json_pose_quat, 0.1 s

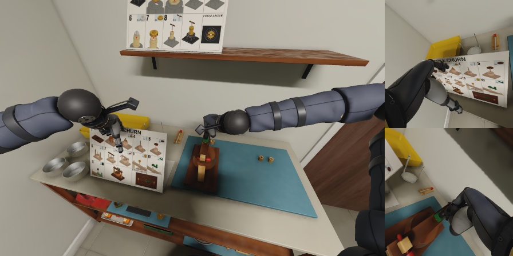R 549 -144 270, 24 4 -97, 96 15 25, 0, tips 21 44 80, 17 47 124, 6 44 75, -10 40 66, -22 39 60. L 518 201 317, 0 -1 -100, -96 -26 0, 96, tips 15 13 123, 24 -106 124, 6 -106 125, -10 -40 66, -21 -39 59. Base. Camera 132 -12 649, 77 -12 -63, -15 -99 0
{"right": {"position": [0.549, -0.144, 0.270], "rotation": [0.082, 0.643, 0.755, 0.094], "gripper": 0.000, "thumb": [0.021, 0.044, 0.080], "index": [0.017, 0.047, 0.124], "middle": [0.006, 0.044, 0.075], "ring": [-0.010, 0.040, 0.066], "little": [-0.022, 0.039, 0.060]}, "left": {"position": [0.518, 0.201, 0.317], "rotation": [0.001, 0.795, -0.606, 0.002], "gripper": 0.096, "thumb": [0.015, 0.013, 0.123], "index": [0.024, -0.106, 0.124], "middle": [0.006, -0.106, 0.125], "ring": [-0.010, -0.040, 0.066], "little": [-0.021, -0.039, 0.059]}, "base": [0.000, 0.000, 0.000]}

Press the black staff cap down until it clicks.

{"right": {"position": [0.549, -0.146, 0.256], "rotation": [0.075, 0.645, 0.756, 0.084], "thumb": [0.021, 0.045, 0.080], "index": [0.017, 0.048, 0.124], "little": [-0.022, 0.038, 0.060]}, "left": {"position": [0.521, 0.200, 0.316], "rotation": [0.002, 0.795, -0.606, 0.001], "index": [0.024, -0.105, 0.124], "ring": [-0.010, -0.040, 0.067]}}
